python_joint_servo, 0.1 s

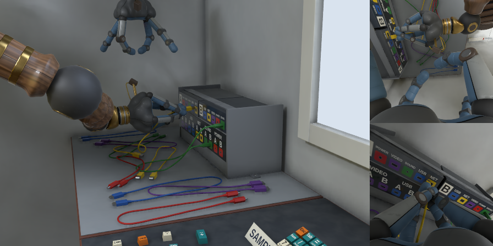R joints 9 60 -107 87 -34 -84 -148, 805 158 959, 100 6 3, 6 -97 -25, 0, tips 0 7 175, -9 19 173, -18 -4 171, 0 -15 173. L joints -54 93 80 103 -96 -99 -10, 674 207 1139, 0 0 -100, -76 -65 0, 23, tips 0 21 163, 146 0 157, 0 -21 162, -146 0 158. Torso joints 345. Base. Camera 460 -1056 1209, 27 93 -23, 96 -29 -3
right.servo_j([0.150, 1.048, -1.864, 1.512, -0.587, -1.472, -2.586])
right.gripper.move(0.000)
right.move_thumb(0.000, 0.007, 0.175)
right.move_index(-0.009, 0.019, 0.173)
right.move_middle(-0.018, -0.004, 0.171)
right.move_ring(0.000, -0.015, 0.173)
left.servo_j([-0.939, 1.626, 1.394, 1.798, -1.672, -1.721, -0.166])
left.gripper.move(0.023)
left.move_thumb(0.000, 0.021, 0.163)
left.move_index(0.146, 0.000, 0.157)
left.move_middle(0.000, -0.021, 0.162)
left.move_ring(-0.146, 0.000, 0.158)
torso.move(0.345)
base.move(0.000, 0.000, 0.000)

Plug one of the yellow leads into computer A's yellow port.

right.servo_j([0.143, 1.048, -1.850, 1.479, -0.589, -1.456, -2.561])
right.move_thumb(0.000, 0.019, 0.167)
right.move_index(-0.029, 0.000, 0.159)
right.move_middle(0.000, -0.021, 0.159)
right.move_ring(0.020, 0.000, 0.159)
left.servo_j([-0.937, 1.626, 1.395, 1.795, -1.671, -1.721, -0.165])
left.move_middle(0.000, -0.021, 0.163)
